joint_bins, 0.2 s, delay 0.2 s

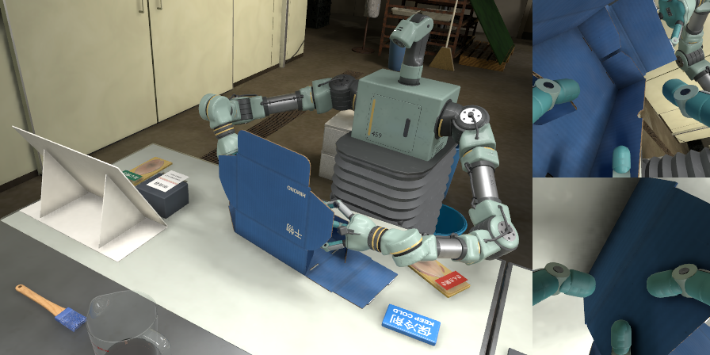R joints 66 53 -47 93 -114 112 96, 514 -256 114, 5 56 -83, 7 83 56, 47, tips 0 -32 133, 27 15 133, -27 15 133. L joints 55 33 -50 82 -73 76 -92, 529 28 109, -10 -97 -21, -2 -21 98, 80, tips 0 48 147, 41 -24 147, -42 -24 147. Torso joints 261. Base. Camera 1427 500 803, -70 -52 -49, -61 79 4

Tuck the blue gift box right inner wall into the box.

122 120 131 132 121 125 137 84 128 128 128 128 128 128 128 128 128 128 128 128 128 128 128 128 168 128 128 128 128 128 128 128 128 128 128 128 128 128
